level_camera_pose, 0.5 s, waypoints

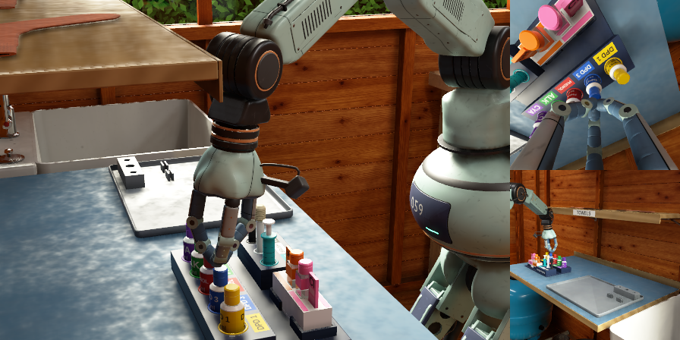R -50 402 848, -14 99 -4, -75 -13 -65, 0, tips 0 -3 144, 2 6 145, -7 3 146. Base. Camera 512, 0 32 95, 100 1 0
R487601462486599496425487435000t500500500i500500500m500500500 B500500500

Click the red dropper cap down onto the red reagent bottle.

R484598474486599495425487436047t500528480i467476466m536480466
